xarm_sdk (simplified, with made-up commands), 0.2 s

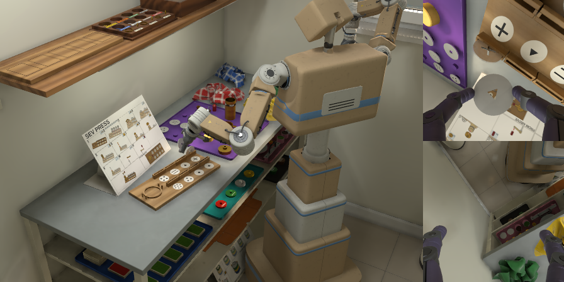R 359 -389 278, 0 0 -100, 0 100 0, 126, tips 0 -74 146, 0 74 147. L 222 580 113, 62 9 -78, -69 54 -49, 51, tips 0 34 146, 0 -34 146. Base. Camera -1530 1181 1285, 78 -33 -53, -39 -92 0
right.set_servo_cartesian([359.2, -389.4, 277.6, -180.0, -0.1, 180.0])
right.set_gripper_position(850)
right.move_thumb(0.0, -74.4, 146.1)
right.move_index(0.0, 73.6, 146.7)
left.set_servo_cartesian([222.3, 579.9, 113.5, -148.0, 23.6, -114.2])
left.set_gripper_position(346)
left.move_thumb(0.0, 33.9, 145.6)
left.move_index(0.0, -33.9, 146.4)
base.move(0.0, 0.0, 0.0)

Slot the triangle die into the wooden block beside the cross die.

right.set_servo_cartesian([359.4, -389.4, 277.6, -180.0, 0.0, 180.0])
left.set_servo_cartesian([199.8, 585.3, 98.5, -156.7, 33.1, -131.0])
left.set_gripper_position(245)
left.move_thumb(0.0, 25.1, 143.7)
left.move_index(0.0, -20.2, 143.7)
